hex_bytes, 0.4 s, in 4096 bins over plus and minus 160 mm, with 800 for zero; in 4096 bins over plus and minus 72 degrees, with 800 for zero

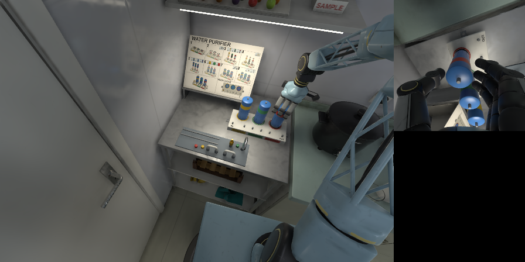R 463 696 659, 1 100 8, -63 7 -77, 66, tips 0 -45 176, 30 43 178, 0 44 178, -30 44 178. Base. Camera 1674, 0 81 59, 100 0 0

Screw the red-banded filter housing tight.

7F37FF7D17938305E290F800800800800800800800800800800800800800800800
